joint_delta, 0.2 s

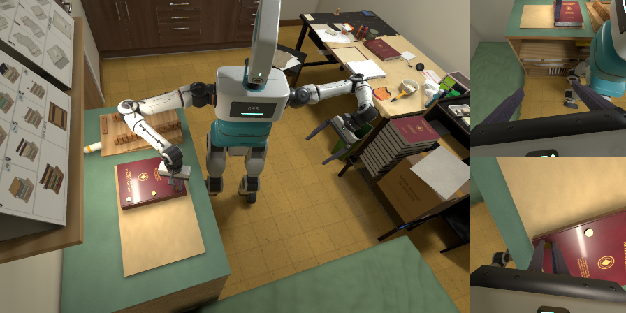R joints 77 74 -78 118 86 -91 -124, 382 -342 64, 0 0 -100, -22 -98 0, 17. L joints 55 106 -35 123 -41 80 -43, 307 292 258, 13 -58 -80, -93 -35 10, 128. Torso joints 375. Base. Camera 986 -248 1151, -58 14 -80, 8 99 12

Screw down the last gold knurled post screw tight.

R515502491502507498781483 L502500503498503504502500 T498 B500500500
